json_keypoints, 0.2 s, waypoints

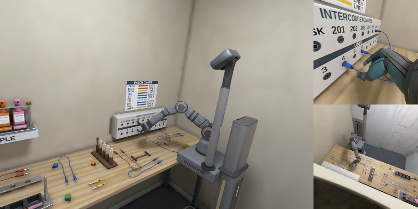R 595 164 120, 66 0 -75, 14 -98 12, 16, tips 13 19 105, 13 59 106, 6 36 62. Base. Camera -513 1120 777, 69 -68 -26, -67 -73 11
{"arm": {"points": [515.9, 163.9, 209.9, 592.9, 182.0, 117.9, 597.8, 146.8, 122.1], "thumb": [12.8, 19.3, 104.6], "index": [12.8, 58.9, 105.5], "middle": [5.7, 36.4, 61.5]}, "base": [0.0, 0.0, 0.000]}

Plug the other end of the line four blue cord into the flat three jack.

{"arm": {"points": [490.8, 155.2, 229.7, 543.9, 164.7, 121.1, 563.1, 138.7, 133.7], "thumb": [12.9, 20.3, 104.6], "index": [12.9, 59.1, 105.2], "middle": [5.7, 36.6, 61.9]}, "base": [-0.1, -0.8, 0.000]}
